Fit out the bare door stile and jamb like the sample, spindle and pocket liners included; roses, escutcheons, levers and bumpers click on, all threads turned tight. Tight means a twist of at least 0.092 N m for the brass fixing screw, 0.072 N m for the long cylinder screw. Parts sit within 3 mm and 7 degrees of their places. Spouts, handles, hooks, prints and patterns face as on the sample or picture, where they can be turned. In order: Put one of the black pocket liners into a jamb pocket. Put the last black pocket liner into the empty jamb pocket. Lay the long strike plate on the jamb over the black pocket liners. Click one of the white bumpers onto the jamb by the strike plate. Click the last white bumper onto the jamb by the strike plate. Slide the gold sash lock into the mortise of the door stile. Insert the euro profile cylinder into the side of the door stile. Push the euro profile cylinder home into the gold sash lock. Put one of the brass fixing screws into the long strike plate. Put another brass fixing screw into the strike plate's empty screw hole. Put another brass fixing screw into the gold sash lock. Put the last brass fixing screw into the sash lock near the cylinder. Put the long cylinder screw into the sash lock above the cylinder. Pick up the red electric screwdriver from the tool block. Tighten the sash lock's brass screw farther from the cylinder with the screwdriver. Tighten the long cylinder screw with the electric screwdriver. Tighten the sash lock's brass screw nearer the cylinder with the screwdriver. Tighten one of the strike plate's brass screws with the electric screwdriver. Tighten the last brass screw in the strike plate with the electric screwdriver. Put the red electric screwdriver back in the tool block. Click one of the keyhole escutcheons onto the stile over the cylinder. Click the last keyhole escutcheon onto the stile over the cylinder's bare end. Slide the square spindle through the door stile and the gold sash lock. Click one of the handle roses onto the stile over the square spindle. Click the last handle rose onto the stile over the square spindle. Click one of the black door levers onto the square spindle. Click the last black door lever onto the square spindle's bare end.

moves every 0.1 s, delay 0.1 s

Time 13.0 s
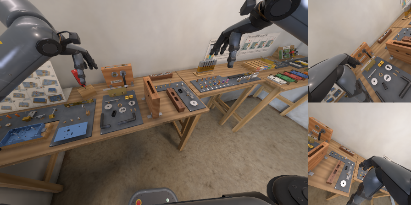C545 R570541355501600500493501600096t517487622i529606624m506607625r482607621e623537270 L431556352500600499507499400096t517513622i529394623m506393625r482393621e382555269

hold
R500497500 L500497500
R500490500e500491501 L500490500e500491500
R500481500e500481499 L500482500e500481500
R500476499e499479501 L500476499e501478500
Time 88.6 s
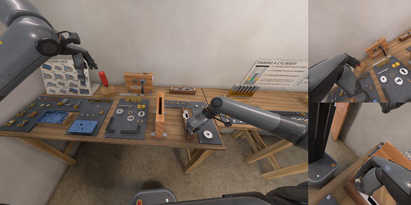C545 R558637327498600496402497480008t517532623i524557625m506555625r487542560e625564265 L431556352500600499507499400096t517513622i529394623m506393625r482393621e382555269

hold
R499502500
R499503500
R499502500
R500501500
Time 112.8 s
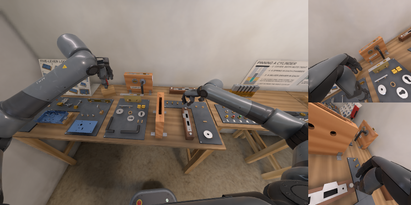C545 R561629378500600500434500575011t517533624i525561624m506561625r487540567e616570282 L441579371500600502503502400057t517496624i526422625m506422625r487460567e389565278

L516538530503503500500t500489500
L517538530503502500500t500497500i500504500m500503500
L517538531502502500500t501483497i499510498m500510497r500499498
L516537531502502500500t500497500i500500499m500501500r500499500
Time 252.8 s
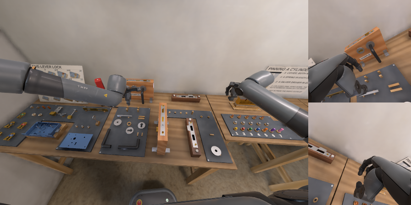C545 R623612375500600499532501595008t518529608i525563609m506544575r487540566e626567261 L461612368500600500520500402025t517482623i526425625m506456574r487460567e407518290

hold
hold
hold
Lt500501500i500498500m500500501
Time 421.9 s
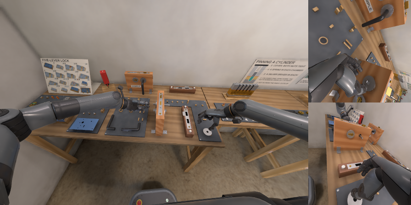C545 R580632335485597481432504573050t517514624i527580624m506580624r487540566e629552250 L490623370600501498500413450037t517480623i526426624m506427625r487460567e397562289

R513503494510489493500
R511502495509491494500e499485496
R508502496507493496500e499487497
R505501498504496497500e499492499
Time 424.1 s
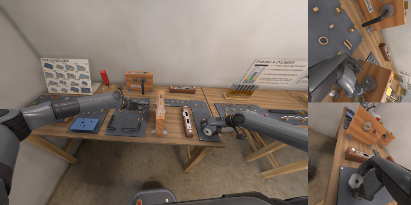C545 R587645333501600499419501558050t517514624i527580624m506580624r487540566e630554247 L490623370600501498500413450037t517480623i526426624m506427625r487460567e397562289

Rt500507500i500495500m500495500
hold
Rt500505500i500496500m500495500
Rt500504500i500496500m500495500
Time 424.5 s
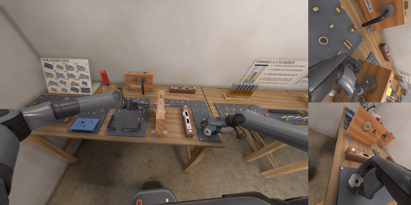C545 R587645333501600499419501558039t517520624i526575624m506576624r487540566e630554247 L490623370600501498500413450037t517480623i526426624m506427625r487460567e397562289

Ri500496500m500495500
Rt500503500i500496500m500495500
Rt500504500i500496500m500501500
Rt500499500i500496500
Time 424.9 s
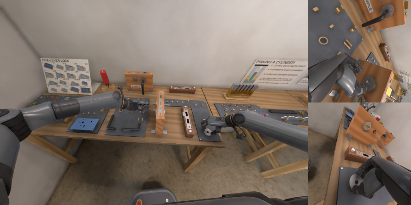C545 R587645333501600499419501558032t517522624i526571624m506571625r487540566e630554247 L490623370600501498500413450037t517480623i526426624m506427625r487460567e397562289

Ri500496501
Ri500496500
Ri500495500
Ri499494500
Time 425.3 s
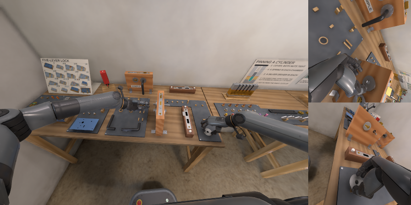C545 R587645333500600499419501558032t517522624i525567625m506573625r487540566e630554247 L490623370600501498500413450037t517480623i526426624m506427625r487460567e397562289

Ri500495500
Ri499494500
Ri499493500
Ri499493500
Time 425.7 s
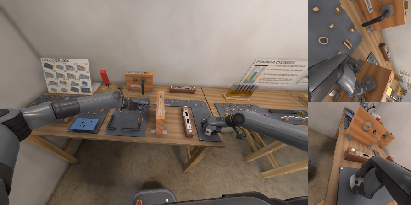C545 R587644333500600499419501558029t517521624i525562625m506573625r487540566e630554247 L490623370600501498500413450037t517480623i526426624m506427625r487460567e397562289

Ri499492499
Rt500503500i500496499m500499500
Rt500510499i500495498m500495499r500500499
Rt500510498i500496498r500500497
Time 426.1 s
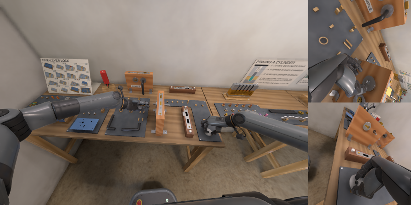C545 R587644333500600499419501558025t517522624i524555625m506573625r487540566e630554247 L490623370600501498500413450037t517480623i526426624m506427625r487460567e397562289

hold
R500501500t501505499i500497500m500497500r500500497
Rt501504500i500497500r500500497
Rt500505499i500497499m500497499
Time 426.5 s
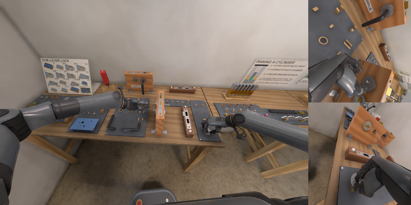C545 R587645333501600499419501558011t517531622i524551624m506568624r487540563e630554247 L490623370600501498500413450037t517480623i526426624m506427625r487460567e397562289

Rt500506499i500496499m500496499r500501498
Rt500507498i500496499m500496499r500501498
Rm500496499r500501498
Rt501507498i500496498m500496499r500501498
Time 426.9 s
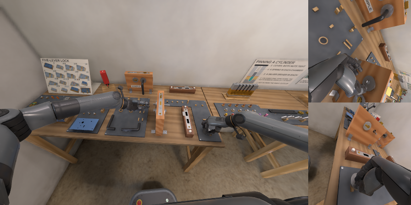C545 R587645333501600499419501558003t517536621i524548623m506563623r487541560e630554247 L490623370600501498500413450037t517480623i526426624m506427625r487460567e397562289

Rt501508498r500501498
Rt500499502i500504501m500499502r500499508
hold
Rt500500502m500499502
Rt500502501m500496501r500500502
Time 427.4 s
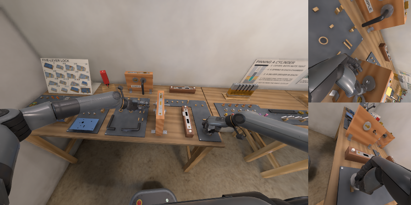C545 R587645333501600499419501558002t517537623i524551624m506561624r487540566e630554247 L490623370600501498500413450037t517480623i526426624m506427625r487460567e397562289

Rt500503500
R500499500t500504500m500495500
R500496500t500505500m500494500
R500495500i500499500
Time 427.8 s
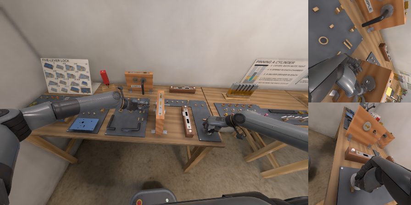C545 R587644333501600499419501558000t517539623i524552625m506556625r487540567e630554247 L490623370600501498500413450037t517480623i526426624m506427625r487460567e397562289

Rt501505498i500496499m500497498r500500499
Rt501512496i499492498m500495497r500500497
Rt502516493i499490496m500493496
Rt501507498i500495498m500498499r500500497
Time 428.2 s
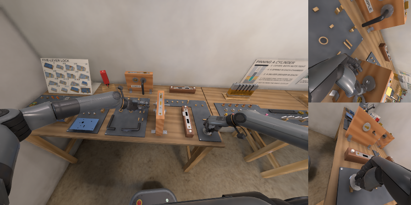C545 R587643333501600499419501558000t517542623i524552625m506552623r487541566e630552247 L490623370600501498500413450037t517480623i526426624m506427625r487460567e397562289

Rt501502500i500497499m500500501r500500497
Rt501502499i500498499r500500497
Rt500499500i500501500m500504501r500500499
Rt500487500i501514501m500514501r500500502
Rt500475501i502524501m500521501r500500505
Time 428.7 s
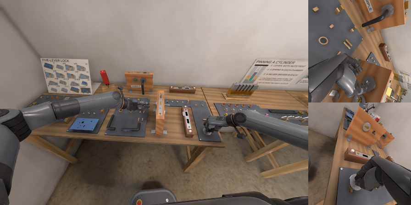C545 R587643333501600499419501558000t516541623i524553625m506552624r487541561e630552247 L490623370600501498500413450037t517480623i526426624m506427625r487460567e397562289

Rt500474500i502521500m500524500r500500505
Ri502516499
Rm500509499
Rt501497500
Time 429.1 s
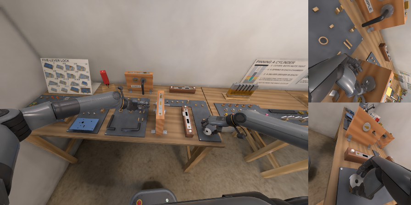C545 R587643333501600499419501558043t516516624i526575625m506577625r487540566e630552247 L490623370600501498500413450037t517480623i526426624m506427625r487460567e397562289

hold
hold
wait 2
R500493500
R500486500
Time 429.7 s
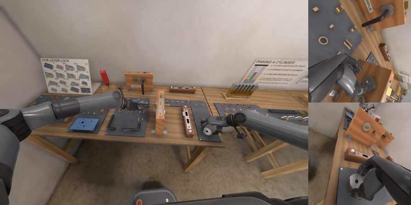C545 R587643333501600499419501558050t517513624i527580625m506580624r487541567e630552247 L490623370600501498500413450037t517480623i526426624m506427625r487460567e397562289

R500481500
R500479499
R500482499
R500487500e497483503
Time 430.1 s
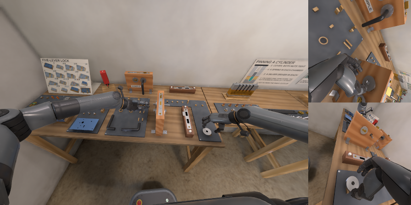C545 R587636333501600499419501558050t517513624i527580625m506580624r487541567e629545247 L490623370600501498500413450037t517480623i526426624m506427625r487460567e397562289

R500492500e498489502
R500496500
hold
R500499500
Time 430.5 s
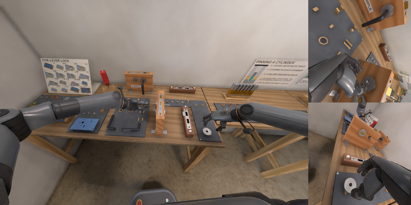C545 R587632333501600499419501558050t517513624i527580625m506580624r487541567e628540247 L490623370600501498500413450037t517480623i526426624m506427625r487460567e397562289

hold
hold
hold
R500508501
R500516502
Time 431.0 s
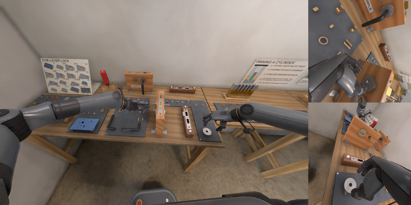C545 R587632333501600499419501558050t517513624i527580625m506580624r487541567e628540247 L490623370600501498500413450037t517480623i526426624m506427625r487460567e397562289

R499523502
R499526502
R499521501
R499513500
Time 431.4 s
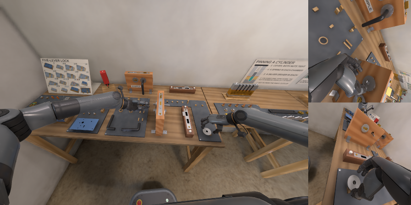C545 R587642334500600499419501558050t517513624i527580625m506580624r487541567e629550247 L490623370600501498500413450037t517480623i526426624m506427625r487460567e397562289

R499507500
R500504500
hold
hold
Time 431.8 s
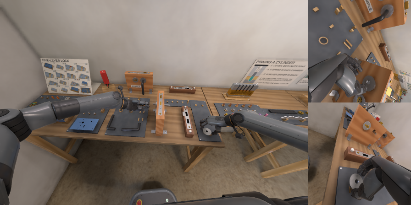C545 R587645334501600499419501558050t517513624i527580625m506580624r487541567e630555248 L490623370600501498500413450037t517480623i526426624m506427625r487460567e397562289

R500500500t500504500i500497500m500498501
Rt500507500i500495500m500496501
Ri499494500m500495500
Rt500505500i499494500m500494500
Rt500504500i499494500m500494500
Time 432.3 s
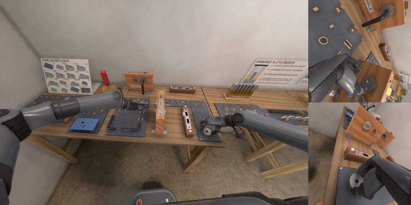C545 R587645334501600499419501558041t517518624i526575625m506576625r487541567e630555248 L490623370600501498500413450037t517480623i526426624m506427625r487460567e397562289

Rt500504500i499494500m500495500
Rt500504500i499493500m500494500
Rt500505500i499493500m500499500
Rt500500499i499493500
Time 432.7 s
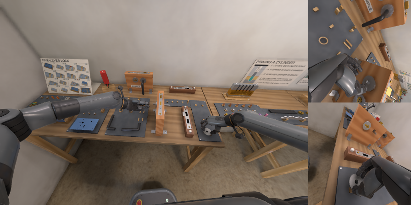C545 R587645334501600499419501558032t517522624i526570625m506571625r487541567e630555248 L490623370600501498500413450037t517480623i526426624m506427625r487460567e397562289

Rt500505499i500496499m500497499
Rt501511498i499494498m500494498r500500498
Rt501517496i499491496m500492497r500500497
Rt502519496m500491497
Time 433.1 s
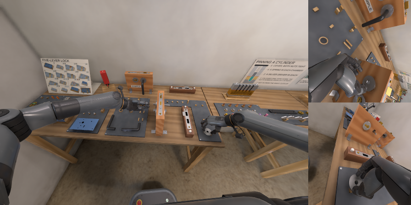C545 R587645334500600499419501558031t517521624i525567626m506569625r487541567e630555248 L490623370600501498500413450037t517480623i526426624m506427625r487460567e397562289

Rr500500497
Rr500500497
hold
Rr500500497
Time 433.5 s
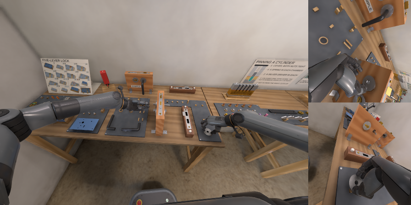C545 R587645334501600499419501558031t516521624i525567625m506569625r487541563e630555248 L490623370600501498500413450037t517480623i526426624m506427625r487460567e397562289

hold
hold
R500495500r500501497
R500490500
R500486500
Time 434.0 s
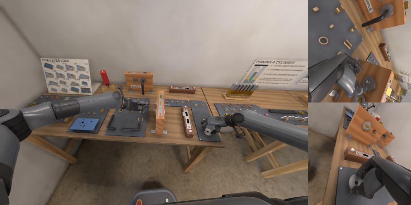C545 R587644334501600499419501558031t516521624i525567625m506569625r487541559e630554247 L490623370600501498500413450037t517480623i526426624m506427625r487460567e397562289

R499483500
R498481501498501503500r500501499
R497482503496504506500
R496488506494507509500
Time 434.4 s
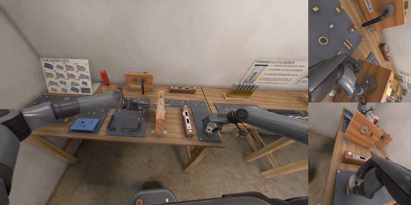C545 R587637334499600498419500559031t516521624i525567625m506569625r487542557e629548247 L490623370600501498500413450037t517480623i526426624m506427625r487460567e397562289

R494494507492509512500
R492498508491509513500
R492498508491509513500
R492498508492509514500e499517504
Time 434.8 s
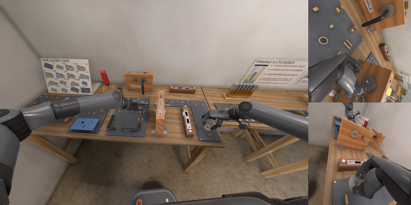C545 R584634337483598489427495568031t516521624i525567625m506569625r486543556e629554248 L490623370600501498500413450037t517480623i526426624m506427625r487460567e397562289

R493498507492509514500e499515503
R493498507491509513500
R493498507491510513500
R493498507492510513500
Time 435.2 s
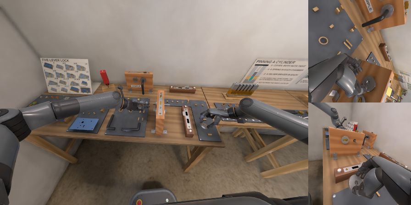C545 R580632340461590481439491578031t516521624i525567625m506569625r486543556e629561250 L490622370600501498500413450037t517480623i526426624m506427625r487460567e397562289

R492499507492510513500
R492498507492509513500
R493499507491509513500
R493499506491510513500
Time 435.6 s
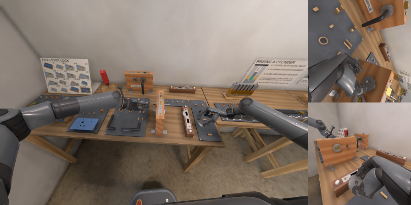C545 R576631343442578477453490588031t516521624i525567625m506569625r486543556e628568251 L490622370600501498500413450037t517480623i526426624m506427625r487460567e397562289

R492499507492510513500
R492498507492510513500
R492498506492509514500
R492499506492509514500
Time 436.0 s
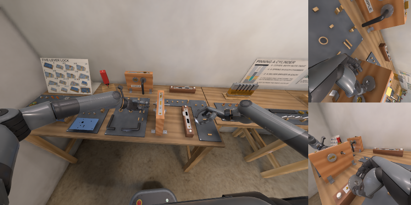C545 R572630346425562478467494594031t516521624i525567625m506569625r486543556e626573251 L490622370600501498500413450037t517480623i526426624m506427625r487460567e397562289

R492500506491510513500
R490499507491510513500
R488498508492509513500e493516498
R484497510492509513500e492517499
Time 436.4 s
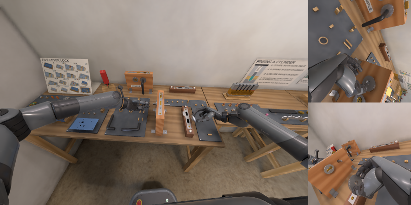C545 R568629348413545482480501598031t516521624i525567625m506569625r486543556e624579251 L490622370600501498500413450037t517480623i526426624m506427625r487460567e397562289

R481496513491510513500e491518500
R476495516491510513500e491519503
R472493519492510513500
R468492521492509513500
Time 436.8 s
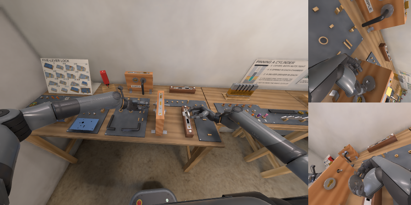C545 R561628354404525490493511599031t516521624i525567625m506569625r486543556e621587251 L490623370600501498500413450037t517480623i526426624m506427625r487460567e397562289

R467492522492509513500
R466494519493508511500
R468495514495507508500
R475496508497504504500
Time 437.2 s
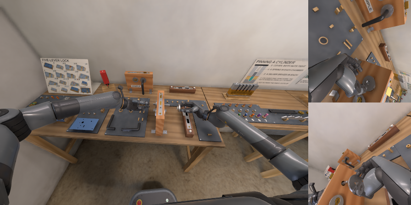C545 R546623364400504503504523597031t516521624i525567625m506569625r486543556e617591257 L490622370600501498500413450037t517480623i526426624m506427625r487460567e397562289

R484499503
R492499501
R496500500
hold
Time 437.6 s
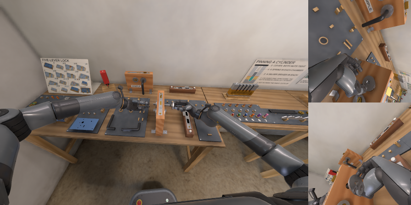C545 R538622366400501506506526596031t516521624i525567625m506569625r486543556e616592260 L490622370600501498500413450037t517480623i526426624m506427625r487460567e397562289

R499500500500500501500
hold
hold
hold
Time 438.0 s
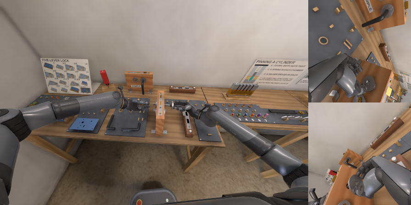C545 R537622367400500506506526596031t516521624i525567625m506569625r486543556e615592261 L490622370600501498500413450037t517480623i526426624m506427625r487460567e397562289

R494499500500500499500
R487499501
R483499502500500498500
R483499503
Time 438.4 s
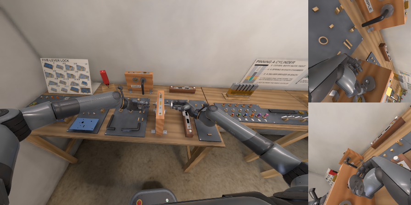C545 R534622367400501506506526596031t516521624i525567625m506569625r486543556e615592262 L490622370600501498500413450037t517480623i526426624m506427625r487460567e397562289

R485499503500500498500
R488499502
R493499501
R497500500
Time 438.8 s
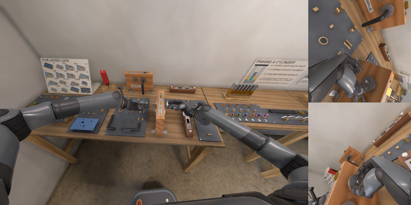C545 R528622368400503506507526596031t516521624i525567625m506569625r486543556e615589267 L490622370600501498500413450037t517480623i526426624m506427625r487460567e397562289

R498500500
hold
hold
hold
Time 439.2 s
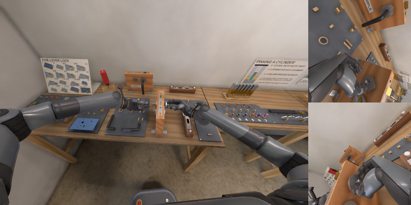C545 R527622368400503506507526596031t516521624i525567625m506569625r486543556e615589267 L490622370600501498500413450037t517480623i526426624m506427625r487460567e397562289

hold
R499500500
R498500500
R497500500
hold
R498500500
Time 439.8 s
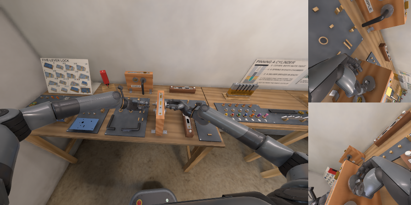C545 R526622368400503506507526596031t516521624i525567625m506569625r486543556e615589268 L490622370600501498500413450037t517480623i526426624m506427625r487460567e397562289

hold
R499500500
R498500500
R497500500
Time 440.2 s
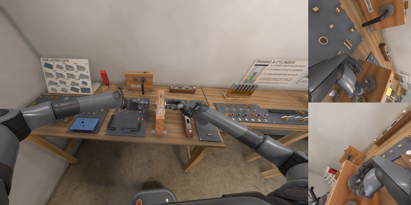C545 R526622368400503506507526596031t516521624i525567625m506569625r486543556e614589268 L490622370600501498500413450037t517480623i526426624m506427625r487460567e397562289

hold
hold
R500499500
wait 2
R499500500
R496500500
